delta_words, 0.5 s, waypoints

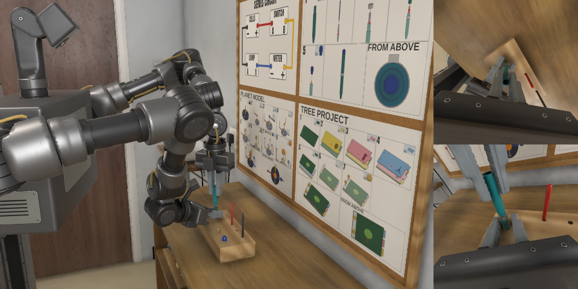R -10 480 1052, 70 34 63, 67 0 -74, 24. L -10 409 1054, 0 100 0, 88 0 -47, 13. Camera 540, 0 24 97, 100 1 0

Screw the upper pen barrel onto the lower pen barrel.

R right 0 L down 4 close 13
